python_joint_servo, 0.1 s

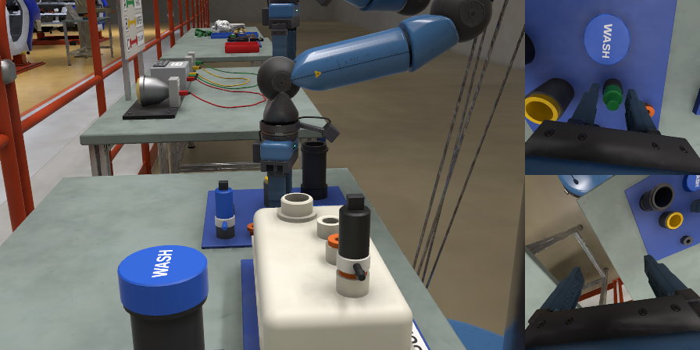R joints -34 18 94 0 -112 34, 459 39 254, 0 0 -100, 0 100 0, 94. L joints 18 1 77 0 -78 -18, 414 321 37, 0 0 -100, 0 100 0, 42. Torso joints 845. Base. Camera 219 1256 400, 22 -92 -31, -97 -23 -2
right.servo_j([-0.591, 0.320, 1.643, 0.000, -1.962, 0.591])
right.gripper.move(0.094)
left.servo_j([0.306, 0.026, 1.338, 0.003, -1.365, -0.309])
left.gripper.move(0.042)
torso.move(0.845)
base.move(0.000, 0.000, 0.000)

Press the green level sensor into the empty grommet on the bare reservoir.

left.servo_j([0.306, 0.025, 1.340, 0.003, -1.365, -0.309])
left.gripper.move(0.002)
